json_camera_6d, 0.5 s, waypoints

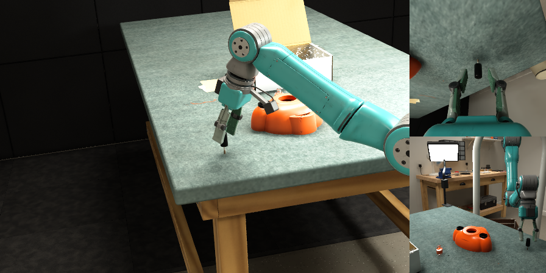R 48 -10 1378, -21 81 55, -56 36 -74, 44. Camera 584, -7 -92 -39
{"arm": {"position": [0.048, -0.010, 1.378], "rotation": [0.799, 0.462, -0.384, -0.564, 0.357, -0.745], "gripper": 0.044}}

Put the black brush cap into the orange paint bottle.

{"arm": {"position": [0.046, -0.006, 1.381], "rotation": [0.798, 0.465, -0.383, -0.564, 0.356, -0.745], "gripper": 0.043}}
